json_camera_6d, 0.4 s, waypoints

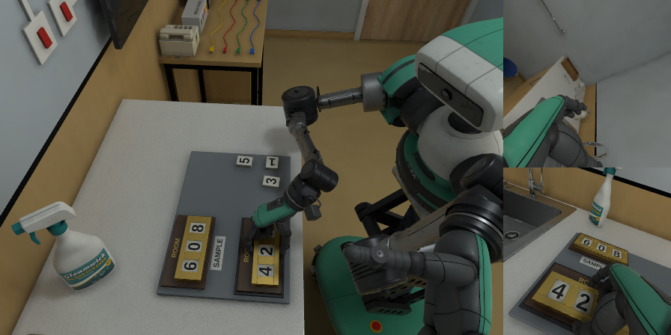R 36 192 862, -1 88 47, -100 -4 6, 40, tips 13 11 124, 13 87 125, 7 45 63, -10 43 56, -22 42 51. L 107 132 315, -98 10 -19, -17 -91 39, 96, tips 15 12 123, 21 -106 124, 4 -106 125, -13 -107 122, -28 -104 102. Base. Camera 823, 0 -65 -76
{"right": {"position": [0.036, 0.192, 0.862], "rotation": [-0.073, 0.469, -0.880, -0.997, -0.043, 0.060], "gripper": 0.040, "thumb": [0.013, 0.011, 0.124], "index": [0.013, 0.087, 0.125], "middle": [0.007, 0.045, 0.063], "ring": [-0.010, 0.043, 0.056], "little": [-0.022, 0.042, 0.051]}, "left": {"position": [0.107, 0.132, 0.315], "rotation": [0.135, -0.409, -0.903, -0.172, -0.907, 0.385], "gripper": 0.096, "thumb": [0.015, 0.012, 0.123], "index": [0.021, -0.106, 0.124], "middle": [0.004, -0.106, 0.125], "ring": [-0.013, -0.107, 0.122], "little": [-0.028, -0.104, 0.102]}, "base": [0.000, 0.000, 0.000]}

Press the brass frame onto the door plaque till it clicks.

{"right": {"position": [0.037, 0.148, 0.811], "rotation": [-0.073, 0.469, -0.880, -0.997, -0.043, 0.060], "gripper": 0.053, "thumb": [0.015, 0.001, 0.124], "index": [0.015, 0.093, 0.125], "middle": [0.007, 0.044, 0.072], "ring": [-0.010, 0.040, 0.063], "little": [-0.021, 0.039, 0.057]}, "left": {"position": [0.107, 0.132, 0.315], "rotation": [0.135, -0.409, -0.903, -0.171, -0.907, 0.385], "gripper": 0.096, "thumb": [0.015, 0.012, 0.123], "index": [0.021, -0.106, 0.124], "middle": [0.004, -0.106, 0.125], "ring": [-0.013, -0.107, 0.122], "little": [-0.028, -0.104, 0.102]}, "base": [0.000, 0.000, 0.001]}
